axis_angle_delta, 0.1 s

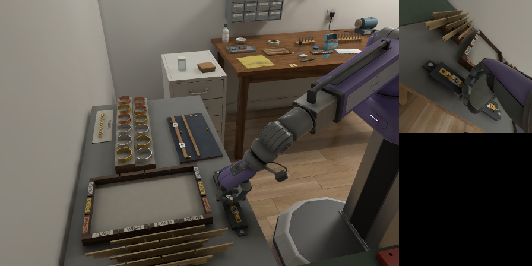R 638 254 13, 1 0 -100, 100 5 1, 0, tips 17 38 104, 19 55 103, 7 34 79, -8 30 71, -17 31 64. Base. Camera 808 822 652, -12 -82 -56, -99 15 -1

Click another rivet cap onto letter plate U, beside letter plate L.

position: -0.1 0.0 -1.0; rotation: -0.44 0.87 -0.20 0.2; thumb: 0.3 1.9 -1.3; index: 0.4 -1.7 -1.4; middle: 0.0 -0.1 -0.4; ring: 0.0 -0.1 -0.4; little: 0.1 0.0 -0.4
base: 0.0 0.0 0.0
